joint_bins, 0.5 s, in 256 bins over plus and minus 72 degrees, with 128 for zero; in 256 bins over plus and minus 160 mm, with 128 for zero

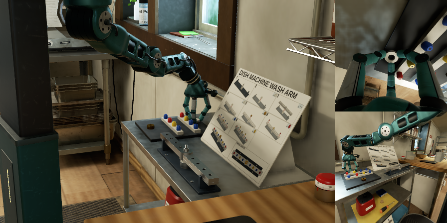R joints -30 57 28 -32 -59 -125, 637 263 27, 0 0 -100, -97 26 0, 30, tips 0 -23 152, 21 12 152, -20 11 152. Torso joints 686. Base. Camera -443 -1240 621, 51 81 -29, 85 -53 1

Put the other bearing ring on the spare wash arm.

128 127 131 129 126 126 25 128 128 128 128 128 128 128 128 128 161 128 128 128
